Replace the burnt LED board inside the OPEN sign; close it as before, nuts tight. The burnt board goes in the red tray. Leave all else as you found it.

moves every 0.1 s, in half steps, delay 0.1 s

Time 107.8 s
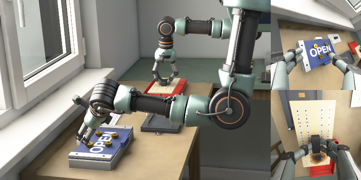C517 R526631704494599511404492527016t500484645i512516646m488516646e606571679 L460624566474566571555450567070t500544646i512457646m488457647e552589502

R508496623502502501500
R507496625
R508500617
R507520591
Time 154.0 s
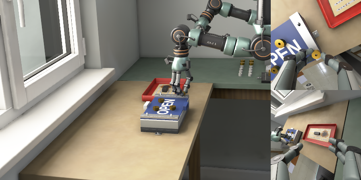C517 R560609773440566454489550586069t500456645i512543647m488542646e671587784 L542638686500600500586500550018t500521646i512485647m488486647e618591664

L502500501500608500500t500489496
L500498500502610501500i500508497
L500498500500610500500t500490496i500509497m500506498
L502498501500472500500t500489496
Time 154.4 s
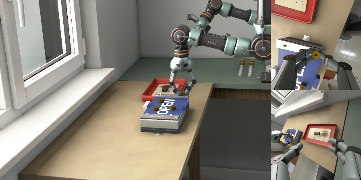C517 R560609774440566454489550586069t500456645i512543647m488542646e671587784 L542639686500600500598500482015t500519645i512485647m488488646e617591664

Li500511496
hold
hold
hold
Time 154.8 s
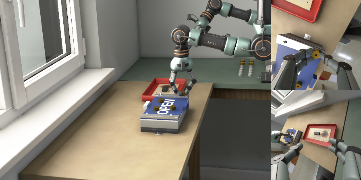C517 R560609773440566454489550586069t500456645i512543647m488542646e671587784 L542639686500600500600500504015t500518645i512485647m488488646e618591664

L502498501t500489496
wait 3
L501498503500498500500t500492497i500508497m500504498
Lt500497499i500503499m500501499
L501498503500496500500t500501500i500499500m500499500
L501496503t500502500i500498500m500498500
L501488503500500500500t500503500i500497500m500497500
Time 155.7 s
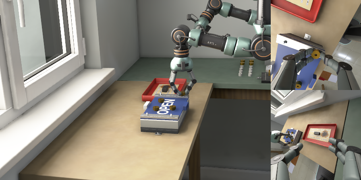C517 R560609773440566454489550586069t500456645i512543647m488542646e671587784 L542639686500600500600500505017t500519645i512484647m488487646e617591664

L499478497500504500500t500504500i500496500m500496500
L481474474500512500500t500509500i500490500m500487500
L461478446500518500500t500506500m500489500
L442488423500520500500
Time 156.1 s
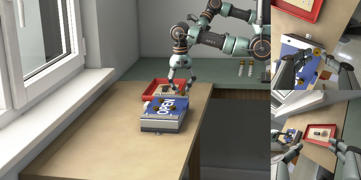C517 R560609774440566454489550586069t500456645i512543647m488542646e671587784 L540635684500600500600500501026t500524645i512480647m488482646e615591661

L427496405502520501500
L423498399502520501500
L424498402500520500500
L436500416499522502500
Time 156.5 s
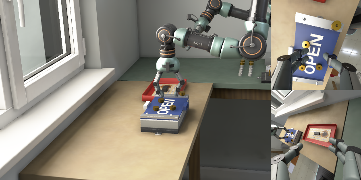C517 R560609773440566454489550586069t500456645i512543647m488542646e671587784 L525634665500600500599500486037t500528645i512473647m488473646e599585639

L452502437499520502500
L476502466499512502500
hold
L502498501
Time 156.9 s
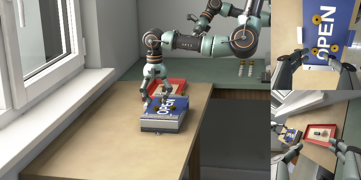C517 R560609773440566454489550586069t500456645i512543647m488542646e671587784 L513634651500600500596500473038t500528645i512473647m488473646e591579631

hold
hold
hold
hold
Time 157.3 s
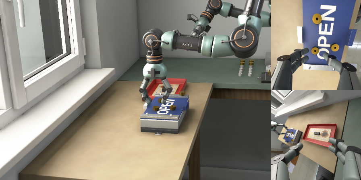C517 R560609773440566454489550586069t500456645i512543647m488542646e671587784 L514634651500600500596500473038t500528645i512473647m488473646e591579631

L503496503
hold
hold
hold
L502512501t500495500i500506500m500504500
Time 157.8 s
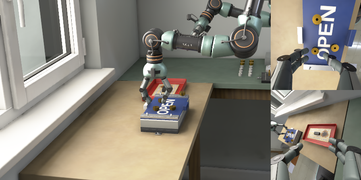C517 R560609773440566454489550586069t500456645i512543647m488542646e671587784 L514634651500600500596500473038t500528645i512473647m488473646e591579631

L502526501
L504528501
L504524501t500495500i500506499m500504500
L503514499t500495500i500506499m500504500
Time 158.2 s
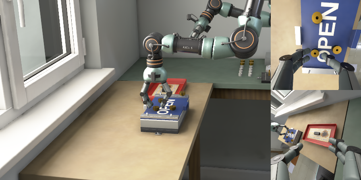C517 R560609773440566454489550586069t500456645i512543647m488542646e671587784 L514639651500600500596500473029t500524645i512478647m488476646e591580633

Li500505500
L502498501500498500500t500495500i500504500m500504500
Lt500495500i500504500m500504500
L502498501500498500500t500501500i500499500
